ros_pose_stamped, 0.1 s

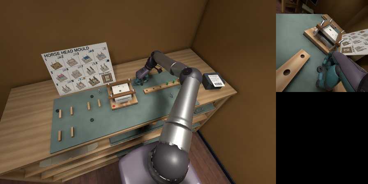R 629 -112 23, 0 0 -100, -10 100 0, 18, tips 17 23 106, 17 70 107, 6 43 74, -10 40 66, -22 39 60. Base. Camera 15 128 751, 59 -20 -78, -32 -95 0
pose: {position: {x: 0.6287, y: -0.1124, z: 0.0233}, orientation: {x: 0.050, y: -0.999, z: -0.001, w: 0.000}}
gripper: {position: 0.0185}
thumb: {thumb_x: 0.0166, thumb_y: 0.0234, thumb_z: 0.1063}
index: {index_x: 0.0170, index_y: 0.0702, index_z: 0.1073}
middle: {middle_x: 0.0061, middle_y: 0.0435, middle_z: 0.0742}
ring: {ring_x: -0.0101, ring_y: 0.0400, ring_z: 0.0664}
little: {little_x: -0.0216, little_y: 0.0391, little_z: 0.0598}
base: {forward: 0.0000, left: 0.0000, turn_left: 0.000}

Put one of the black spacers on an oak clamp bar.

pose: {position: {x: 0.6288, y: -0.1125, z: 0.0131}, orientation: {x: 0.050, y: -0.999, z: -0.001, w: 0.000}}
gripper: {position: 0.0188}
thumb: {thumb_x: 0.0167, thumb_y: 0.0226, thumb_z: 0.1062}
middle: {middle_x: 0.0062, middle_y: 0.0435, middle_z: 0.0736}
ring: {ring_x: -0.0101, ring_y: 0.0400, ring_z: 0.0665}
little: {little_x: -0.0214, little_y: 0.0391, little_z: 0.0599}
base: {forward: 0.0000, left: -0.0001, turn_left: 0.000}
